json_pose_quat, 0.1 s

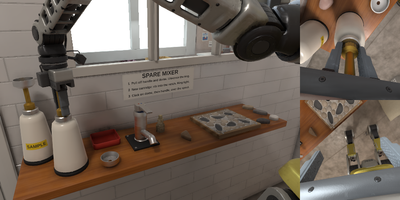R 335 66 377, 0 0 -100, 0 -100 0, 110. L 128 690 192, 0 0 -100, -70 -72 0, 29. Base. Camera -394 412 406, 94 5 -34, 5 -100 -2
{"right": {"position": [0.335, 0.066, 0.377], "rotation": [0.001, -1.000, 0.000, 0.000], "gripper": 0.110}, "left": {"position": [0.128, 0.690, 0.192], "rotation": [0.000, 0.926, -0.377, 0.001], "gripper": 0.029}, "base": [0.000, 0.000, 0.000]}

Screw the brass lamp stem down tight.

{"right": {"position": [0.335, 0.067, 0.377]}, "left": {"position": [0.128, 0.691, 0.192], "rotation": [0.000, 0.800, -0.600, 0.001], "gripper": 0.000}}
